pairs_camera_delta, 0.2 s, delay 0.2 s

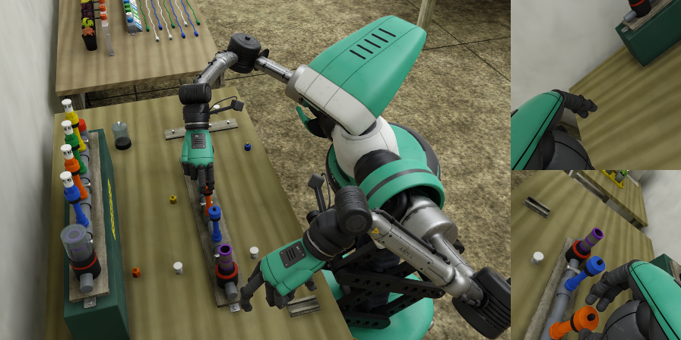R -122 31 1231, -1 77 63, 10 63 -77, 28, tips 15 24 124, 24 66 126, 5 67 125, -10 43 56, -22 42 51. L 42 215 853, 1 75 67, 96 -18 19, 96, tips 15 12 123, 24 -105 124, 6 -106 125, -10 -40 66, -21 -39 59. Base. Camera 1001, -1 -75 -67

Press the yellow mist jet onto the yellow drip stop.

R: position x=-31 y=-35 z=+2 rotation rx=+0.1 ry=-6.0 rz=-6.1 grip=+13 thumb thumb_x=+0 thumb_y=-5 thumb_z=+0 index index_x=+0 index_y=+9 index_z=+0 middle middle_x=+1 middle_y=+7 middle_z=+0 ring ring_x=+0 ring_y=-3 ring_z=+6 little little_x=+1 little_y=-3 little_z=+7 | L: position x=+0 y=+0 z=+0 thumb thumb_x=+0 thumb_y=+0 thumb_z=+0 index index_x=-1 index_y=+0 index_z=+0 middle middle_x=+0 middle_y=+0 middle_z=+0 ring ring_x=+0 ring_y=+0 ring_z=+0 little little_x=+0 little_y=+0 little_z=+0 | base forward=+0 left=+0 turn_left=+0.0
